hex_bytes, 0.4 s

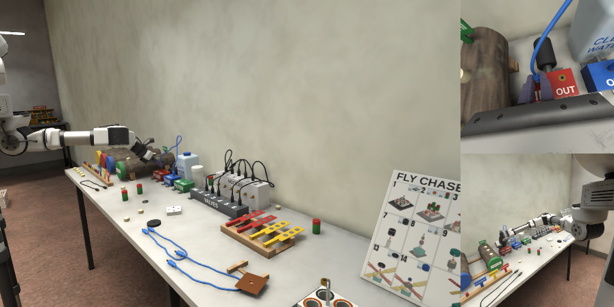R -428 424 1676, 57 69 44, 62 -1 -79, 13. Base. Camera 504, -1 22 98, 100 4 0

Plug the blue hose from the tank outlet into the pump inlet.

7AD8018537F97FA7F9FFF800800800
